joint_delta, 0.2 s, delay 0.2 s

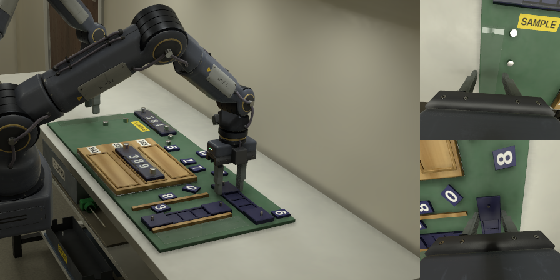R joints 7 54 9 76 -35 55 -70, 573 -213 27, 0 0 -100, 100 0 0, 48. L joints 13 32 -15 100 -15 41 -14, 440 385 55, 0 0 -100, 0 -100 0, 57. Torso joints 469. Base. Camera -213 -1474 726, 46 81 -36, 88 -48 6

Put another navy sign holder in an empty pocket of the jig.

R491482504505506517503490 B500500500
